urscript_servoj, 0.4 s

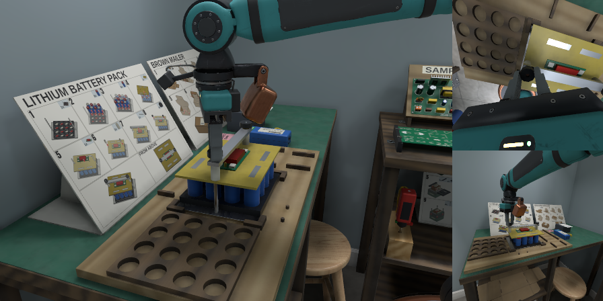R joints -18 -4 104 0 80 163, 586 166 962, 0 0 -100, 57 -82 0, 27. Camera 289 711 1217, 42 -83 -38, -90 -45 -1
servoj([-0.3065, -0.0751, 1.8170, -0.0031, 1.3969, 2.8475])
rq_move(192)

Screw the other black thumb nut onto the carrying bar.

servoj([-0.3042, -0.0759, 1.8183, -0.0010, 1.3928, 2.9173])
rq_move(211)
